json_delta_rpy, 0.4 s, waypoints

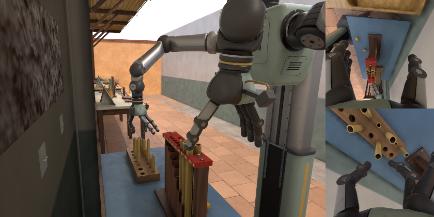R 519 -330 233, 0 1 -100, -73 69 1, 38, tips 0 -29 145, 23 102 129, 0 27 147, -23 102 129. L 476 355 416, -1 -17 -99, 100 -1 -1, 126, tips 0 76 145, 23 -74 147, 0 -74 147, -23 -74 147. Base. Camera 728 721 567, -30 -93 -20, -95 31 0

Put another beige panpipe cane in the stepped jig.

{"right": {"position": {"x": 0.2, "y": -4.7, "z": -18.0}, "rotation": {"roll": 0.0, "pitch": 0.1, "yaw": 0.0}, "thumb": {"thumb_x": 0.0, "thumb_y": -0.1, "thumb_z": 0.5}, "index": {"index_x": 0.0, "index_y": 0.1, "index_z": -0.1}, "middle": {"middle_x": 0.0, "middle_y": 0.3, "middle_z": 0.1}, "ring": {"ring_x": 0.0, "ring_y": -0.1, "ring_z": -0.1}}, "left": {"position": {"x": -0.1, "y": 0.6, "z": -0.5}, "rotation": {"roll": 0.0, "pitch": 0.1, "yaw": 0.0}}, "base": {"forward": 0.0, "left": -0.1, "turn_left": 0.0}}
